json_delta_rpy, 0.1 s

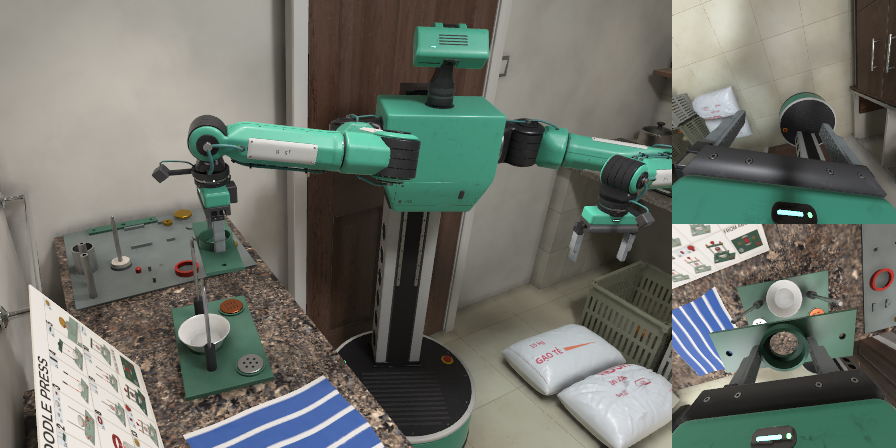R 528 -554 286, 0 0 -100, -95 -30 0, 67. L 449 318 187, 0 0 -100, 0 -100 0, 110. Base. Camera 1448 -391 814, -88 7 -47, 7 100 3

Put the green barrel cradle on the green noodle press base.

{"right": {"position": {"x": -0.1, "y": 0.0, "z": -0.8}, "grip": 0.51}}
